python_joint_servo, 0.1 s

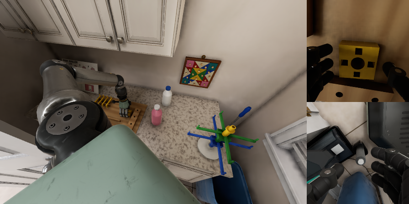R joints 12 29 -123 49 4 -17 27, 62 -325 559, -1 0 -100, 0 100 0, 40, tips 0 -30 145, 23 28 146, 0 28 146, -23 28 146. L joints 90 90 -125 96 -57 -3 -49, 319 582 962, -3 0 -100, 81 59 -2, 73, tips 0 46 145, 23 -45 147, 0 -45 147, -23 -44 147. Torso joints 938. Base. Head 45 48. Camera 108 57 1663, 47 47 -74, 70 -71 0
right.servo_j([0.217, 0.514, -2.148, 0.856, 0.073, -0.304, 0.473])
right.gripper.move(0.040)
right.move_thumb(0.000, -0.030, 0.145)
right.move_index(0.023, 0.028, 0.146)
right.move_middle(0.000, 0.028, 0.146)
right.move_ring(-0.023, 0.028, 0.146)
left.servo_j([1.565, 1.575, -2.173, 1.675, -0.989, -0.055, -0.861])
left.gripper.move(0.073)
left.move_thumb(0.000, 0.046, 0.145)
left.move_index(0.023, -0.045, 0.147)
left.move_middle(0.000, -0.045, 0.147)
left.move_ring(-0.023, -0.044, 0.147)
torso.move(0.938)
base.move(0.000, 0.000, 0.000)
head.move(0.780, 0.838)

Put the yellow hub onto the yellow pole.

right.servo_j([0.216, 0.514, -2.148, 0.855, 0.074, -0.303, 0.473])
left.servo_j([1.531, 1.552, -2.193, 1.655, -0.933, -0.049, -0.856])
left.gripper.move(0.074)
left.move_thumb(0.000, 0.047, 0.145)
left.move_index(0.023, -0.045, 0.146)
left.move_ring(-0.023, -0.045, 0.147)
head.move(0.778, 0.838)
